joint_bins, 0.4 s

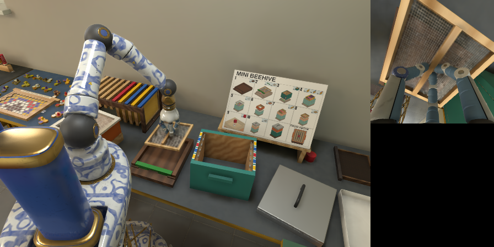R joints 0 51 -50 116 61 43 23, 377 -265 124, 1 -1 -100, -37 -93 0, 11, tips 0 -16 147, 9 7 145, -10 7 144. Torso joints 583. Base. Camera -516 -320 884, 78 -2 -62, -2 -100 0

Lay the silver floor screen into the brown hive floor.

142 125 151 161 162 96 82 0 128 127 128 125 129 127 130 129 128 129 128 128 128
